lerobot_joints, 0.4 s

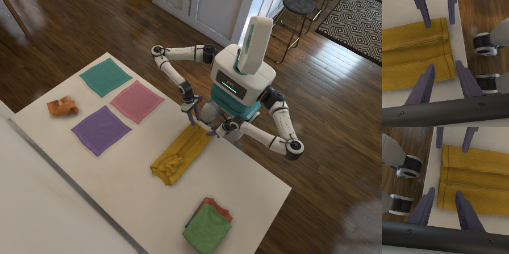R joints 81 51 -86 132 -93 65 -15, 336 -58 851, 3 46 -89, 100 7 7, 44. L joints 101 50 -106 137 -95 53 1, 327 58 857, 10 -45 -89, -99 -8 -7, 46. Torso joints 280. Base. Camera 970 332 2128, -40 -26 -88, -67 73 9
{"right_j1.pos": 81.0, "right_j2.pos": 50.8, "right_j3.pos": -85.7, "right_j4.pos": 131.7, "right_j5.pos": -93.1, "right_j6.pos": 64.7, "right_j7.pos": -15.0, "right_grip.pos": 35, "left_j1.pos": 101.0, "left_j2.pos": 50.2, "left_j3.pos": -105.9, "left_j4.pos": 136.9, "left_j5.pos": -95.2, "left_j6.pos": 52.8, "left_j7.pos": 1.1, "left_grip.pos": 36, "t1.pos": 280.4, "forward.pos": 0.0, "left.pos": 0.0, "turn_left.pos": 0.0}

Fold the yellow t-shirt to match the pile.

{"right_j1.pos": 78.5, "right_j2.pos": 50.7, "right_j3.pos": -87.2, "right_j4.pos": 131.2, "right_j5.pos": -96.4, "right_j6.pos": 63.1, "right_j7.pos": -15.5, "right_grip.pos": 35, "left_j1.pos": 97.4, "left_j2.pos": 49.7, "left_j3.pos": -107.9, "left_j4.pos": 136.4, "left_j5.pos": -100.8, "left_j6.pos": 51.1, "left_j7.pos": 2.3, "left_grip.pos": 36, "t1.pos": 280.3, "forward.pos": 0.0, "left.pos": 0.0, "turn_left.pos": 0.0}
